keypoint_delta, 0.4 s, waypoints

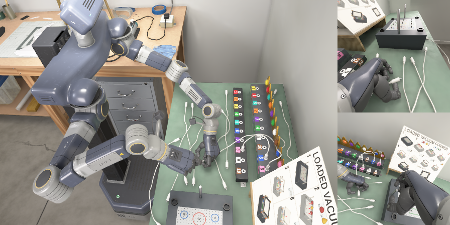R -24 773 449, 8 96 25, 95 0 -31, 17, tips 17 25 106, 17 70 108, 7 43 74, -10 40 66, -21 39 60. L 33 1016 593, -47 87 -18, -37 0 93, 17, tips 17 -24 106, 17 -69 108, 6 -44 74, -10 -40 66, -21 -39 60. Base. Camera 1032, -8 74 66, 99 11 0

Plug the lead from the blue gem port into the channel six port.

R500500500496500501504500498t500500501i499501499m500500499r500500500l500500500 L501518502503500490499500504t500495500i500507500m500500500r500500500l500500500 B500500500
